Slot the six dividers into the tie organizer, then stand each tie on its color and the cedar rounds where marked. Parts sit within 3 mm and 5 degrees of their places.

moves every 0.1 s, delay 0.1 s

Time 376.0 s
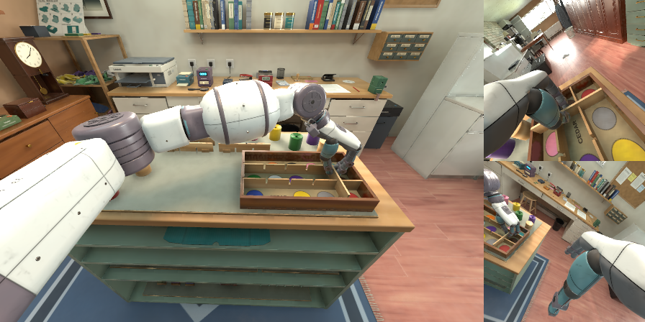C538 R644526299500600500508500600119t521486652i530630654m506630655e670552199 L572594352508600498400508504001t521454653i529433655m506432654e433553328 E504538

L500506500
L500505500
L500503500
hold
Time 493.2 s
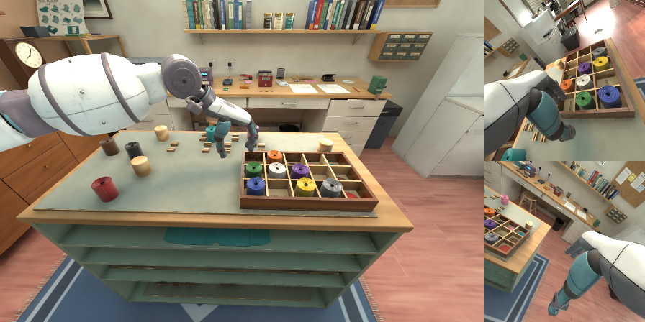C538 R644526300499600500508500600119t521486652i530630654m506630655e670553199 L493580362503600502409503459069t521487653i530398655m506397654e369541302 E504538

L444501486499496501500e463500462
L445499487499495500500e462499458
L445500487499495500500e466500458
L445500487499495501500e468500457
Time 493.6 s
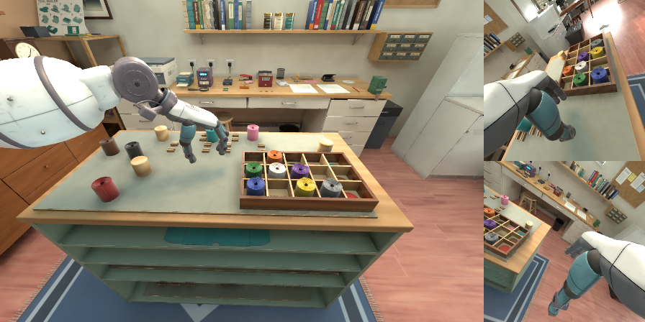C538 R644526299499600500508500600119t521486652i530630654m506630655e670553199 L471580356503600502412503453069t521487653i530398655m506397654e353541286 E504538

L445500487499495501500e470499455
L445500486499495500500
L445499486499496500500
L445501486499496501500
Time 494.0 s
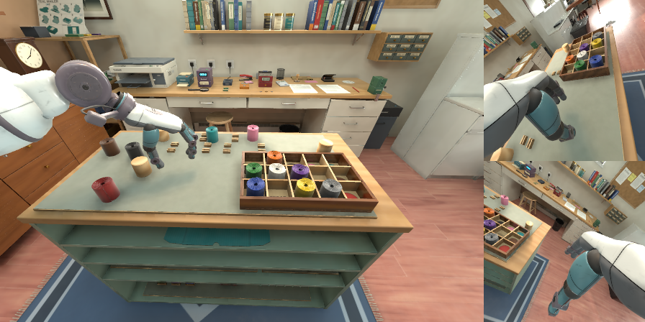C538 R644527300500600500508500600119t521486652i530630654m506630655e670553199 L448581351503600502415503447069t521487653i530398655m506397654e340542267 E504538

L445500487499495501500
L445500487499495501500
L445501487500495500500
L445501487500495500500
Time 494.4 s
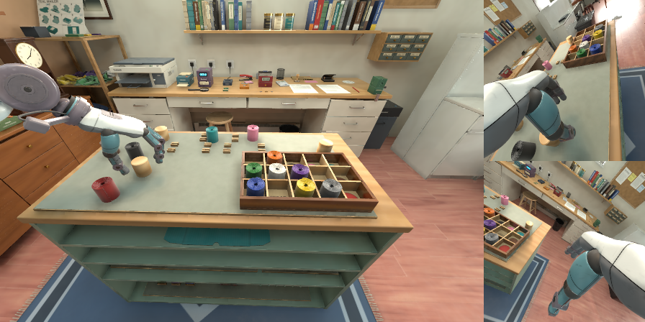C538 R644527300499600500508500600119t521486652i530630654m506630655e670553199 L426581345502600501419502442069t521487653i530398655m506397654e331542248 E504538

L446503487499495501500
L452506488499496501500
L461509490499497500500
L475512494500498500500
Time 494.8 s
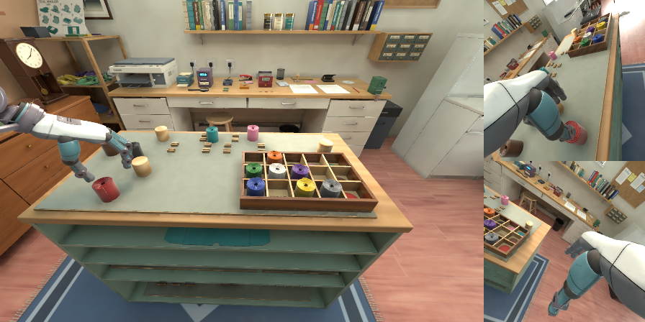C538 R644527300500600500508500600119t521486652i530630654m506630655e670553200 L405583340502600501423502437069t521487653i530398655m506397654e327540230 E504538

L487513497
L496509499500499501500
L499504500
hold
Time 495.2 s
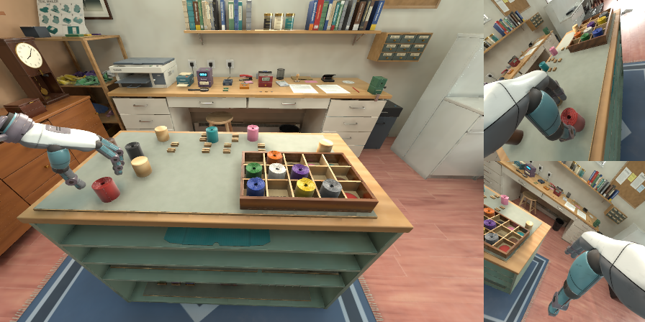C538 R644527300500600500508500600119t521486652i530630654m506630655e670553199 L400587339502600501424502435069t521487653i530398655m506397654e326540224 E504538

hold
hold
L499508500t500497500i500503500m500503500
L499515500t500495500i500504500m500505500
L499517499i500504500
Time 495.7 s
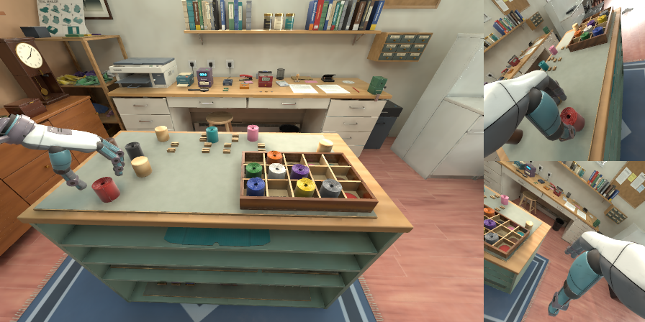C538 R644527300500600500508500600119t521486652i530630654m506630655e670553200 L400589339502600501424502435066t521485653i530399655m506399654e326540224 E504538

L500512500t500496500i500505500m500505500
L500507500t500496500i500505500m500505500
Lt500496500i500506500m500505500
Lt500496500i500506500m500505500
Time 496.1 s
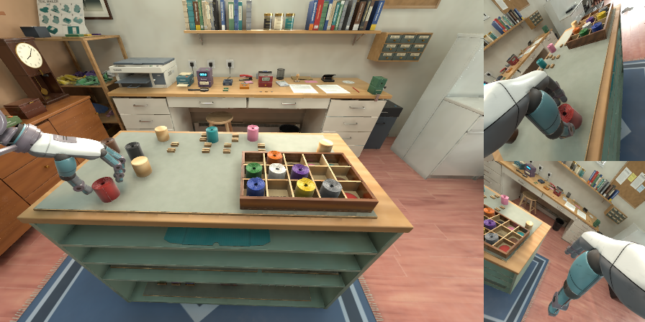C538 R644527300500600500508500600119t521486652i530630654m506630655e670553199 L400593339502600501424502435055t521480653i530405655m506405654e326540224 E504538

Lt500496500i500506500m500505500
Lt500496500i500506500m500505500
Lt500501500i500501500m500501500
Lt500496499i500503499
Lt500492499i500505499
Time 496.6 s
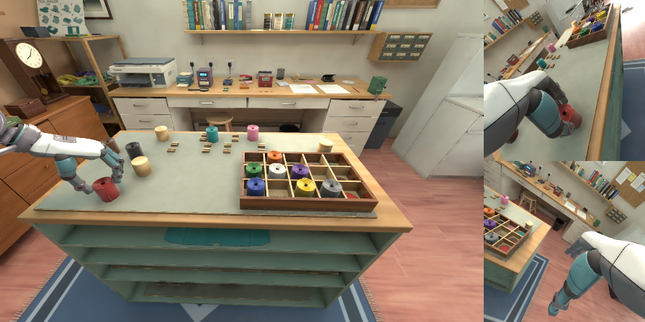C538 R644527300500600500508500600119t521486652i530630654m506630655e670553199 L400593339502600501424502435049t521479654i530410655m506410655e326540224 E504538

Lt501489498i500507498m500502499
L500498500t501490499
L501489500t501490499i500508499m500504499
L503478500
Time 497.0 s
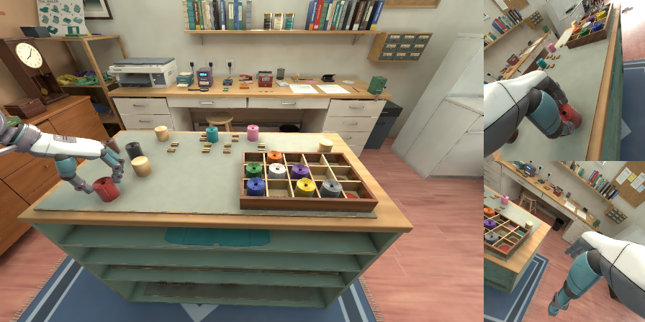C538 R644527300500600500508500600119t521486652i530630654m506630655e670553199 L400593339502600501424502435047t521477653i530411654m506410654e326540224 E504538

L511463499
L522453499499500500500
L542457499
L560469499499501500500
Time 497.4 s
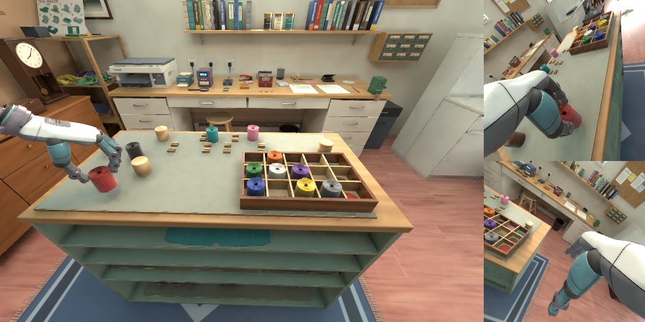C538 R644527300500600500508500600119t521486652i530630654m506630655e670553200 L404579339502600501424502435047t521478653i530411655m506411654e326540227 E504538

Re500500501 L570484499e510498545
L573494499500501500500e513495549
L576499498
L578500497
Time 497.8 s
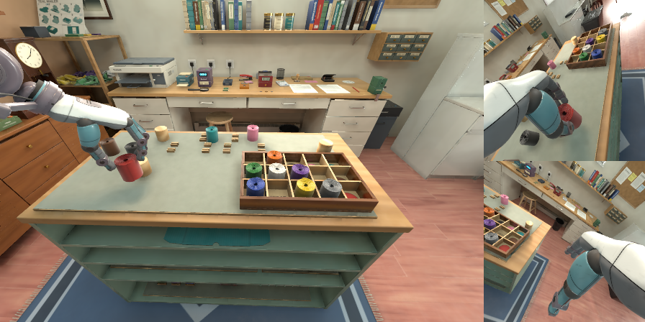C538 R644526300500600500508500600119t521486652i530630654m506630655e670553200 L429571338501600500423501436047t521478653i530411655m506411654e330539243 E504538

L575500498500501499500
L574500499e529497559
L574501499e535494560
L574500498e540494560
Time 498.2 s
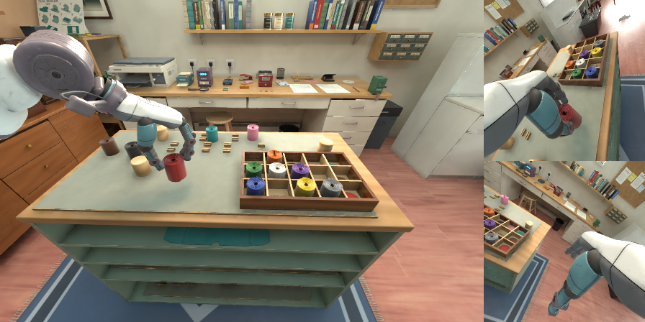C538 R644526299500600500508500600119t521486652i530630654m506630655e670552199 L460570337501600500423501436047t521478653i530411655m506411654e340538268 E504538

L575500497e545493559
L574501498500501499500e550493557
L574500499e555495555
L574500498e560495552
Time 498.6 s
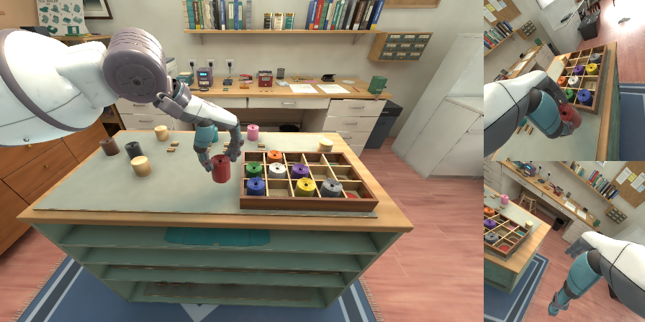C538 R644526300500600500508500600119t521486652i530630654m506630655e670553200 L490571336501600500423501437047t521478653i530411655m506411654e359535292 E504538

L574499498501501499500e563492547
L574500498t502489499m500502500e564493542
L574500498e567495538
L574501498e571496534
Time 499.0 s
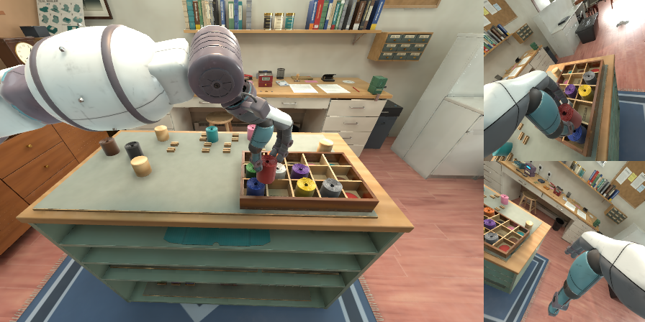C538 R644526300500600500508500600119t521486652i530630654m506630655e670553200 L520571336501600500422501437047t521478653i530411655m506411654e384532312 E504538

L574501499e572496529
L574500499501501500500e571493523
L573499499e572495518
L571502498e569497513
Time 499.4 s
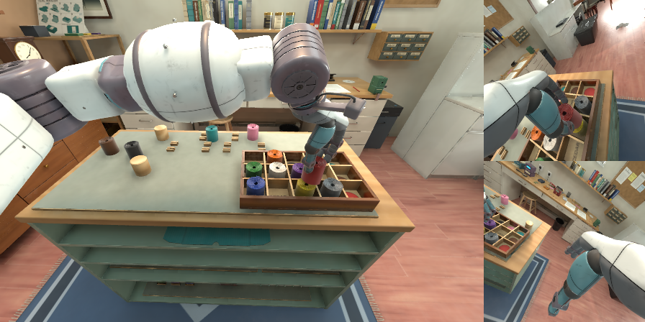C538 R644526299500600500508500600119t521486652i530630654m506630655e670552199 L550570334501600500422501438047t522477653i530411655m506410655e414529324 E504538

L563509499e560504509
L553511500e549505505
L533516501e532507502
L516516501
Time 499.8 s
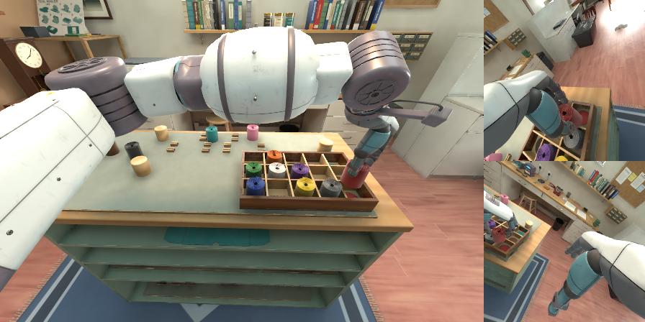C538 R644526300500600500508500600119t521486652i530630654m506630655e670553200 L576573334501600500421500438047t522477653i530411655m506410655e439529328 E504538

L504512502
L500506501500501499500
hold
hold
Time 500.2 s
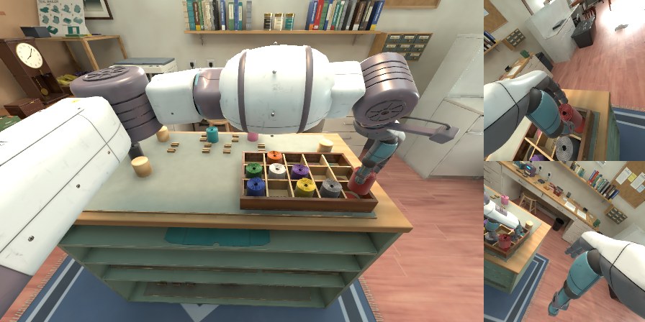C538 R644527300500600500508500600119t521486652i530630654m506630655e670554200 L581579334501600500421501439047t522477653i530411655m506410655e444532329 E504538

hold
hold
L499508500501500500500
L498517500502500500500t501492499i499506499
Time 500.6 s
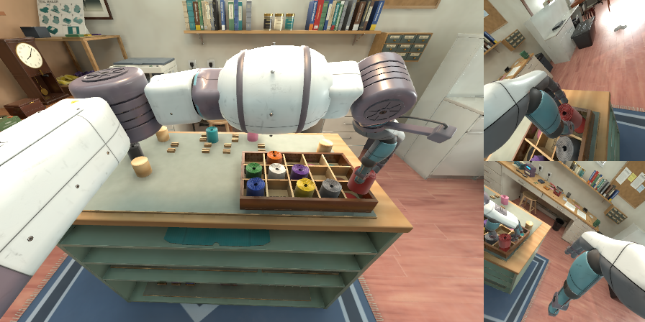C538 R644527300500600500508500600119t521486652i530630654m506630655e670554200 L581579334502600501421502439047t522477653i530411655m506410655e443532329 E504538

L498525499
L499527500t501493499i499505499m500502499e498513501
L499524500
L500516500t500494499
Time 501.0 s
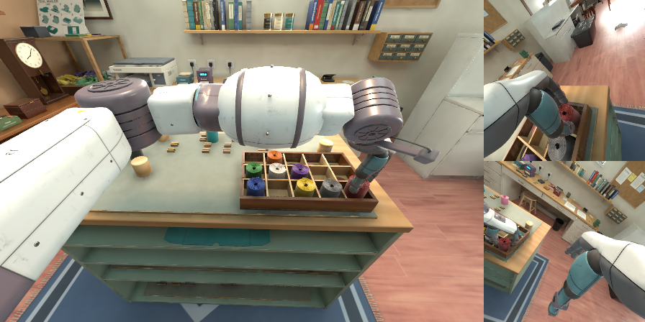C538 R644526300500600500508500600119t521486652i530630654m506630655e670553199 L580588334501600502421502439047t522478653i530411655m506411654e443537329 E504538

L500507500m500501500
hold
Li500504499
hold
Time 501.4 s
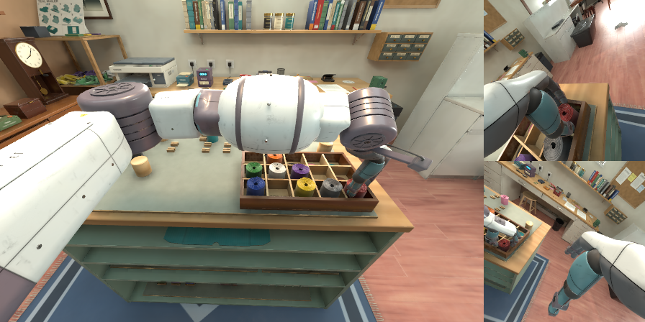C538 R644526300500600500508500600119t521486652i530630654m506630655e670553200 L580591334502600502421503439047t522478653i529411655m506410654e443539329 E504538

hold
Lt500497500i500502500m500501500
Lt500501500i500500501m500501500
Li500499500m500499500
hold
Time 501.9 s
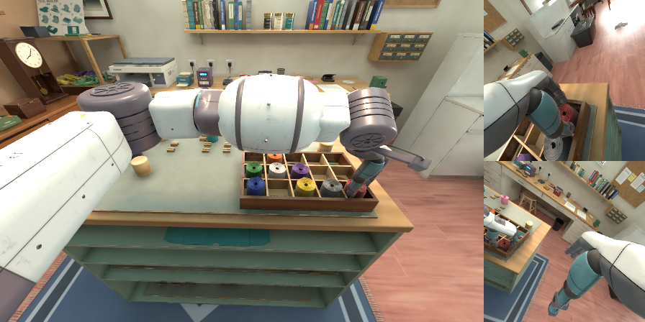C538 R644526300500600500508500600119t521486652i530630654m506630655e670553200 L580591334502600502421503439049t522480653i530410655m506410655e443539329 E504538

Lt500501500i500498500m500498500
Li500498500m500498500
L500499500t500505500i500494500m500495500
L500497500t500507500i500487500m500491500
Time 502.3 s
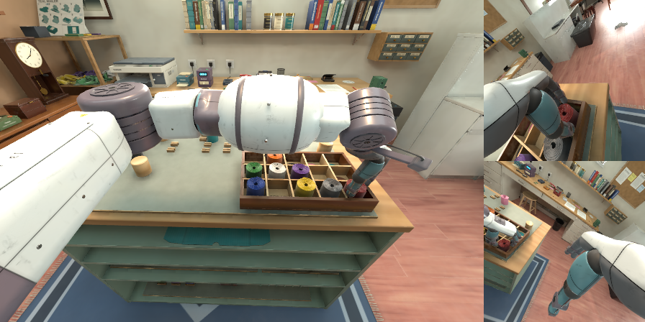C538 R644526300500600500508500600119t521486652i530630654m506630655e670553200 L580591334502600502421503439052t521480653i530409655m506408655e442539329 E504538

L500490500t500509500m500491500
L496482501t500508500i500494500
L481477505t500502500e481487499
L464479511t500498500i500501500e464486497
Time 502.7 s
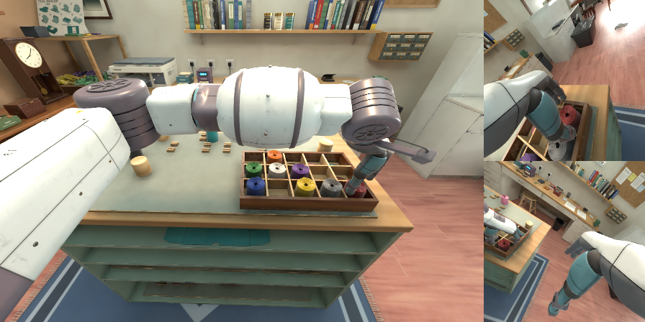C538 R644526300500600500508500600119t521486652i530630654m506630655e670553200 L579586334502600502421503439072t521489653i530397655m506398655e442537329 E504538

L450485516500499500500t500497500
L444491517
L442498517e444503490
L443499518500499500500e444501487
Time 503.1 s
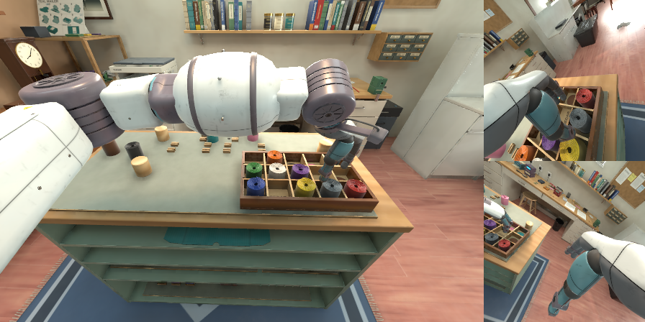C538 R644526300500600500508500600119t521486652i530630654m506630655e670553200 L559581340502600503421503438069t521487653i530398655m506398655e424534327 E504538

L443500518e445501484
L443499517499499501500e447502482
L442500517499499501500e450503480
L443500517e451504478
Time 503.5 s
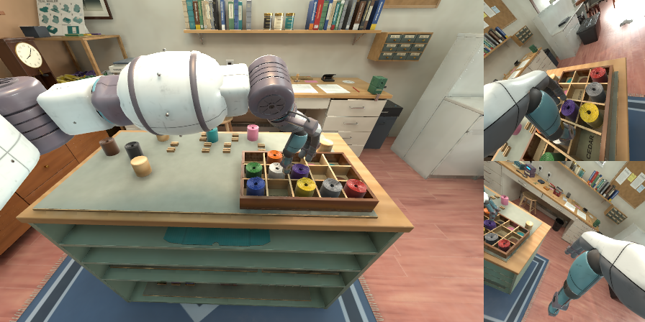C538 R644526300499600500508500600119t521486652i530630654m506630655e670553200 L536580347502600503422503437069t521487653i530398655m506398655e402535321 E504538

L443500518500499500500e451503475
L443500517e455504474
L442500517499499501500e457503473
L442500518499499501500e460502472
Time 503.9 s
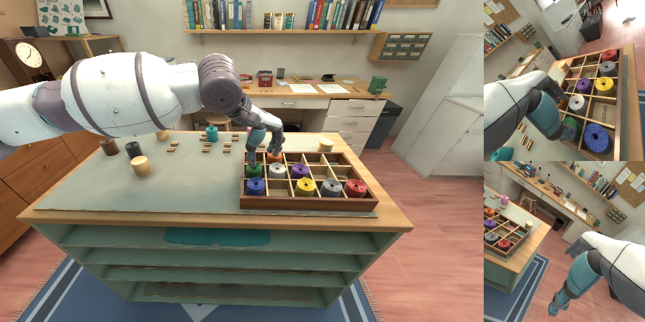C538 R644526300499600500508500600119t521486652i530630654m506630655e670553200 L513580354502600503423503437069t521487653i530398655m506398655e381537311 E504538

L443499518e460502470
L443500517500499500500e464503470
L443500517e468504471
L443500517500499500500e469503470
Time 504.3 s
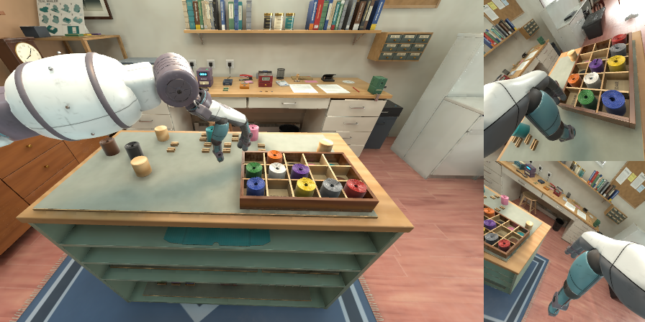C538 R644526300499600500508500600119t521486652i530630654m506630655e670553200 L489580361502600502423503436069t521487653i530398655m506398655e365538299 E504538

L443500518500499500500e472503471
L442501517500498501500e475503472
L442500517e477503473
L443500517e480502475
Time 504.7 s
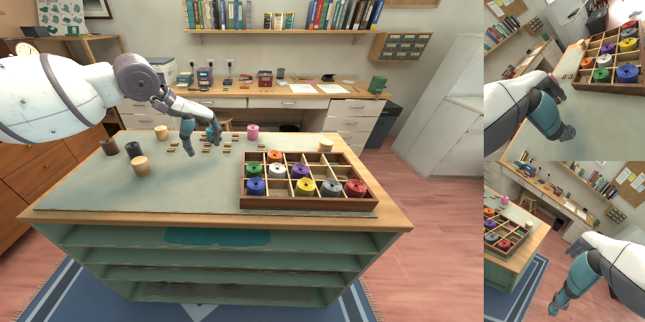C538 R644526300500600500508500600119t521486652i530630654m506630655e670553200 L466580368502600502425503434069t521487653i530398655m506398655e353540287 E504538

L443500518500499500500e482502476
L443499518e484501477
L442500517e486501479
L443500517500499501500
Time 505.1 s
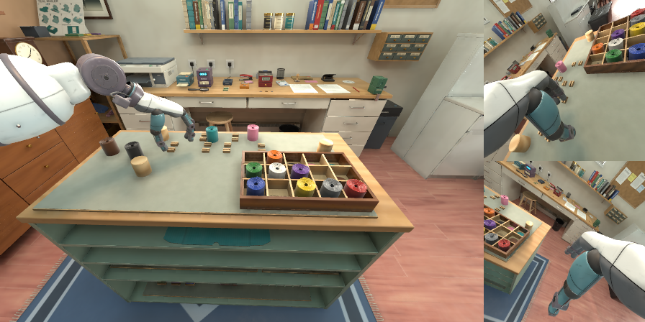C538 R644526300500600500508500600119t521486652i530630654m506630655e670553200 L443580376502600503425503434069t521487653i530398655m506398655e346541277 E504538

L443501517
L443501517500498501500
L443501517e493500488
L444503516e495499491
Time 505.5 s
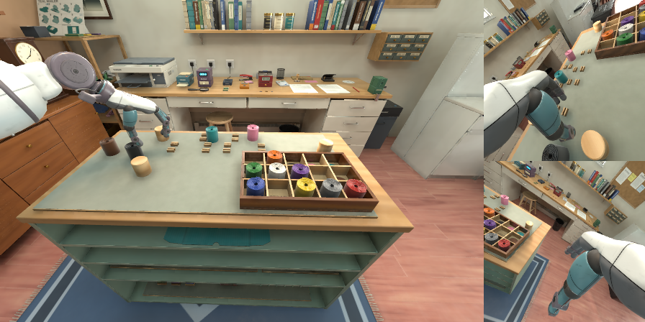C538 R644526300500600500508500600119t521486652i530630654m506630655e670553200 L420581383502600502426503433069t521487653i530398655m506398655e341542270 E504538

L449505515500499500500e496500493
L457509513
L470513509
L484513505
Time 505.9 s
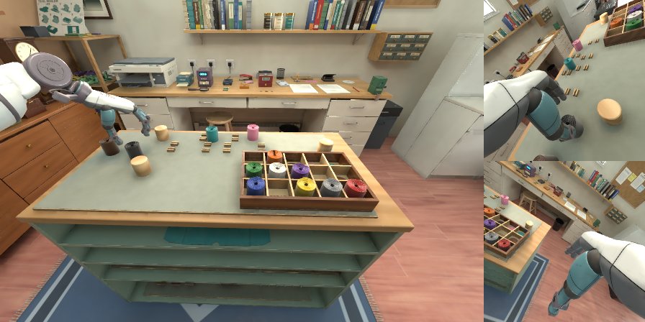C538 R644526299500600500508500600119t521486652i530630654m506630655e670553200 L400583388502600502427503432069t521487653i530398655m506398655e340542267 E504538

L494510502
hold
L501500500
hold
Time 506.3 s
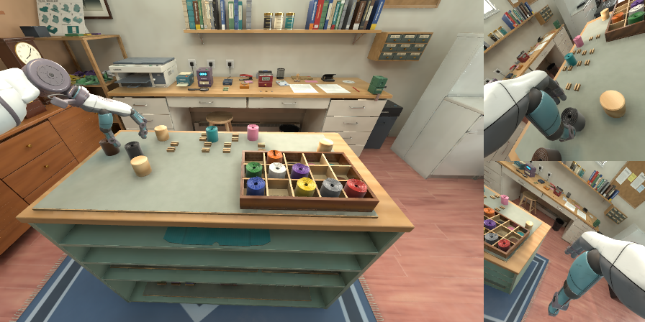C538 R644526299500600500508500600119t521486652i530630654m506630655e670553200 L397586389502600502427503432069t521487653i530398655m506398655e340543267 E504538

hold
hold
L500508499499500500500t500497500i500503500m500504500
L500515499t500495500i500504500m500505500
L500517500i500504500m500505500
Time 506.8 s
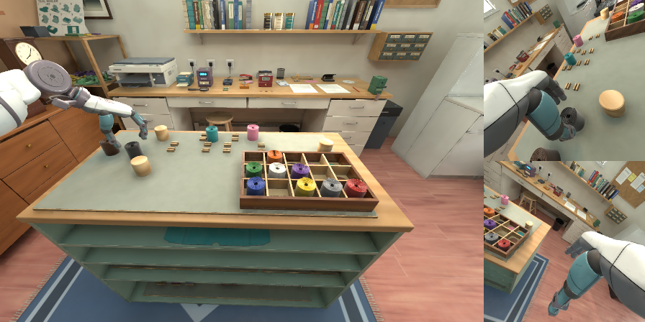C538 R644526299500600500508500600119t521486652i530630654m506630655e670553200 L398588389502600501427502432065t521485653i530399655m506400655e340543267 E504538

L500512500t500496500i500505500m500505500
L500506500t500496500i500506500m500505500
Lt500496500i500506500m500505500
Lt500496500i500506500m500505500
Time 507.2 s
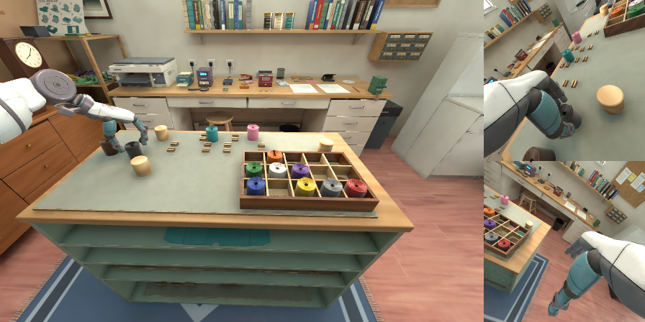C538 R644526299500600500508500600119t521486652i530630654m506630655e670553200 L398592389502600501427502432054t521480653i530406655m506407655e340545266 E504538

Lt500496500i500507500m500505500
Lt500501500i500507500m500502500
Lt500497499i500503499
Lt500492499i500503499m500501499
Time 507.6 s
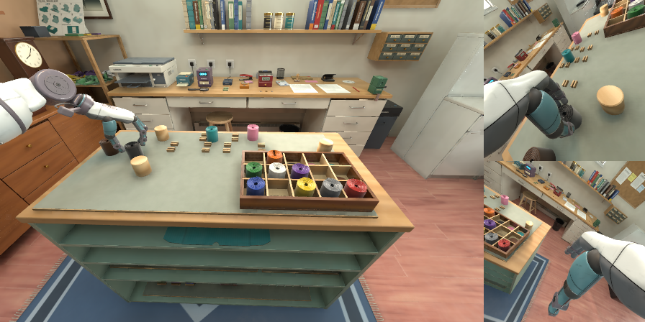C538 R644526299500600500508500600119t521486652i530630654m506630655e670553199 L398592389502600501427502432049t521481654i530412655m506410655e340545266 E504538

Lt501487499i500504499m500502499
Lt501489499i500505499
L500498500t501489499i500507499m500504499
L500490500m500505499
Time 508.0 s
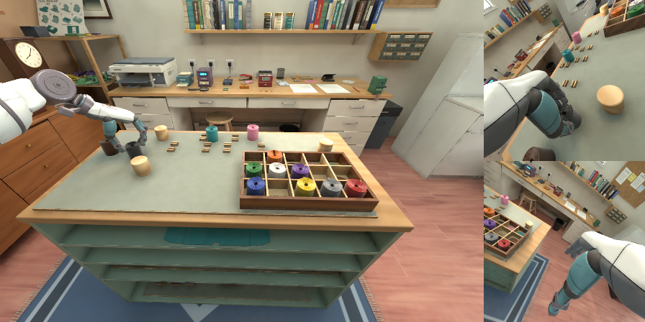C538 R644526299500600500508500600119t521486652i530630654m506630655e670553200 L398592389502600501427502432047t521478653i530411655m506410654e340545266 E504538

L502478500
L510463498e502488504
L522453497e504485507
L542456495e507485512
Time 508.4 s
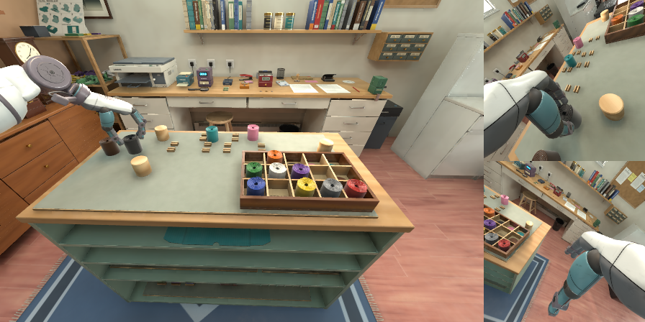C538 R644526300500600500508500600119t521486652i530630654m506630655e670553199 L400582388502600501427502432047t521478653i530411655m506411654e340543267 E504538

L558468494e511489519
L570484493e513492521
L572494492e515494523
L573499491
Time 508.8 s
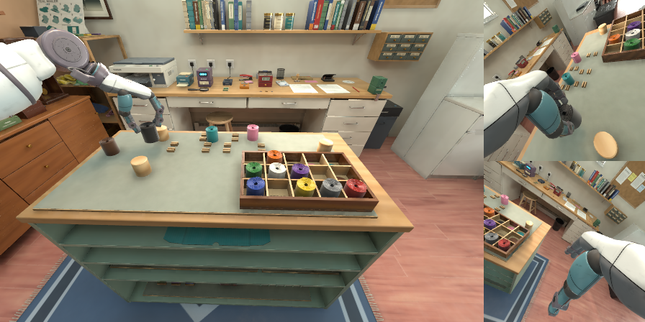C538 R644526300500600500508500600119t521486652i530630654m506630655e670553200 L424571386501600501427502432047t521478653i530411655m506411654e344538273 E504538

L573500491
L574499491e524496531
L574500491e526493531
L573500491e530492533
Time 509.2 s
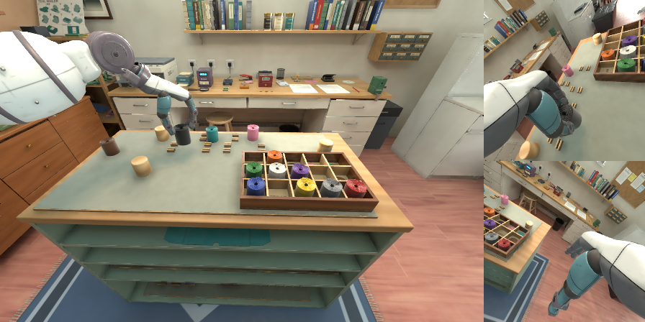C538 R644526300500600500508500600119t521486652i530630654m506630655e670553199 L453570382501600501427501432047t521478653i530411655m506411654e352537285 E504538

L573500491e533495534
L573501491e537495535
L574499491e541493535
L573500491e542493533
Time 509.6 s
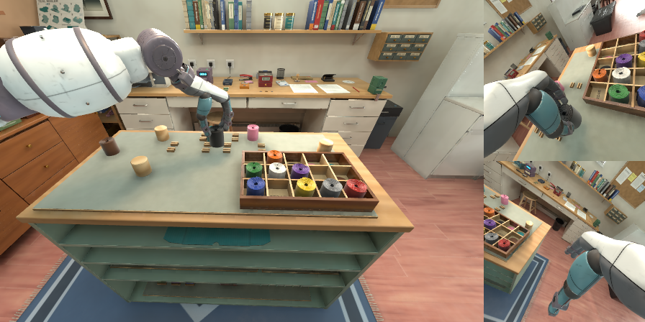C538 R644526300500600500508500600119t521486652i530630654m506630655e670553199 L483571378501600501427501432047t521478653i530411655m506411654e365534298 E504538

L573500491e546494533
L573501491e550495532
L573500491e553495530
L573500491e555492527
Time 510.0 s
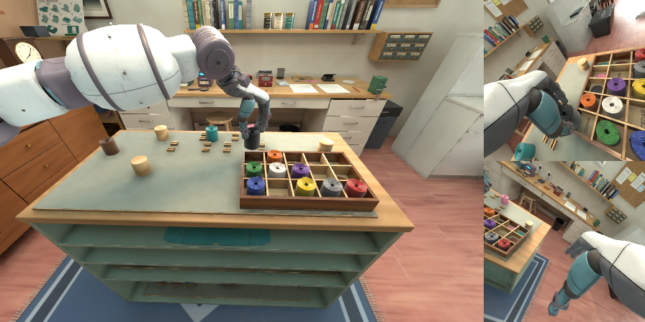C538 R644526299500600500508500600119t521486652i530630654m506630655e670552199 L513570375501600501427501432047t521478653i530411655m506411654e384531312 E504538

L571502491e556493524
L563507492e552499520
L551512494500500499500e543504515
L532517496e527507509
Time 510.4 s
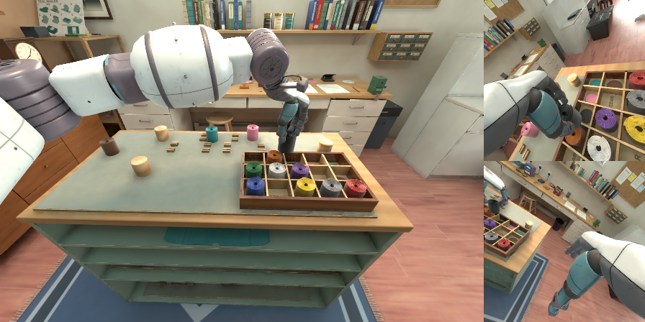C538 R644526300500600500508500600119t521486652i530630654m506630655e670553200 L540572371501600501427501432047t521478653i530411655m506411654e406529322 E504538

L515516499
L504511499
hold
hold
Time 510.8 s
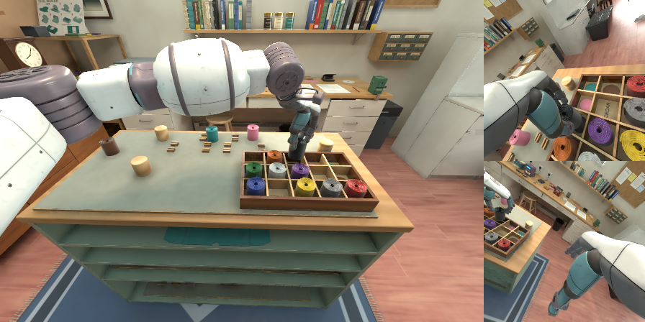C538 R644526299500600500508500600119t521486652i530630654m506630655e670553199 L547578370501600501427502432047t521478653i530411655m506411654e414531325 E504538

hold
L500501500
hold
hold
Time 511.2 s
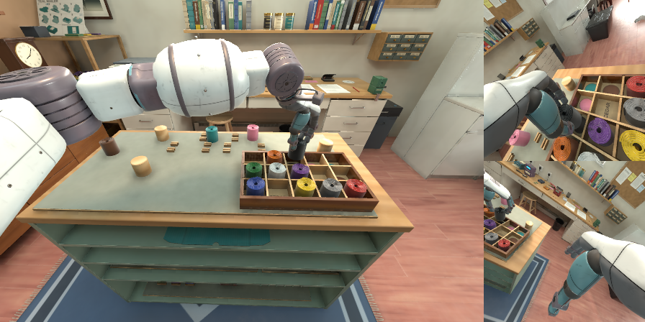C538 R644526300500600500508500600119t521486652i530630654m506630655e670553200 L546578370502600501427502432047t521478653i530411655m506411654e414532325 E504538

hold
L500507499
L500516499501500501500t501491499i499506499m500503500
L499525499t501492499
L500527500t501493499i500505499
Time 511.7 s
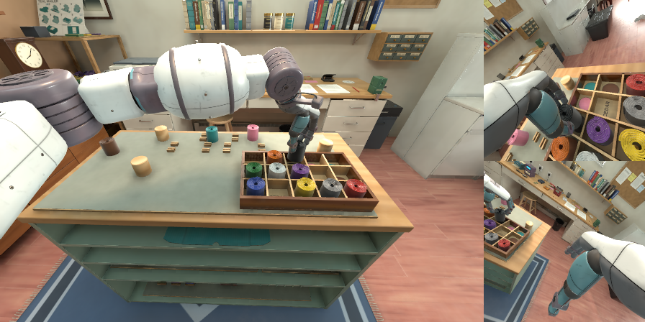C538 R644526300500600500508500600119t521486652i530630654m506630655e670553200 L546581370501600502427502432047t521478653i530411655m506411655e414533325 E504538

L500523500i500505499m500502499e499510500
L500516500t501493499
L500507500i500504499
hold
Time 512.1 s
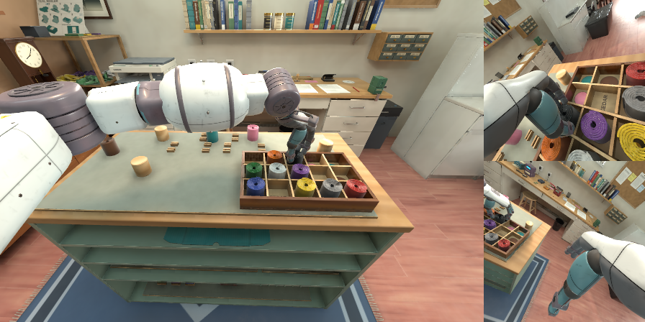C538 R644526300500600500508500600119t521486652i530630654m506630655e670553199 L546590370501600502427502432048t522479653i530411655m506411655e414538325 E504538

Lt500494499
hold
hold
Lt500497500i500502500m500501500
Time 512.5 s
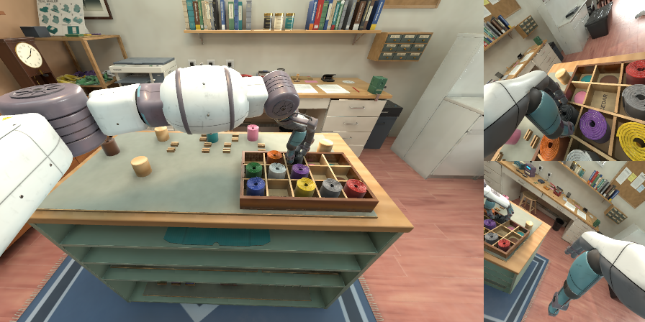C538 R644526300500600500508500600119t521486652i530630654m506630655e670553200 L546591370501600502427502432048t522479653i530411655m506411655e414538325 E504538

L500500500500501500500t500499500i500499500m500500501
Lt500501500m500499500
Li500499500
Lt500501500i500499500m500499499
Lt500501500m500498500
